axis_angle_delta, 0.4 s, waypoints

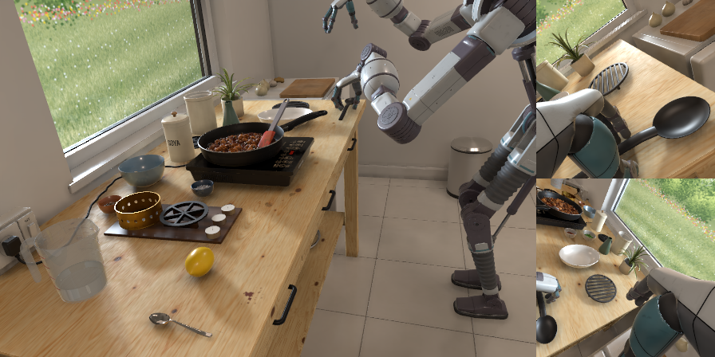R 681 -366 1214, 0 0 -100, 82 57 0, 119, tips 21 -14 152, 30 130 154, 6 130 155. L 621 -118 903, 0 1 -100, -100 3 0, 38, tips 22 -29 153, 30 -87 155, 6 -87 155. Base. Camera 325 1759 1461, 32 -84 -43, -94 -31 -10

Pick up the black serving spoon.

right position: 0.0 0.0 0.0; thumb: 0.0 0.0 0.0; index: 0.0 0.0 0.0; middle: 0.0 0.0 0.0
left position: 0.0 0.0 -0.3; gripper: 3.8; thumb: 0.0 0.0 0.0; index: 0.0 0.0 0.0; middle: 0.0 0.0 0.0
base: 0.0 0.0 0.0
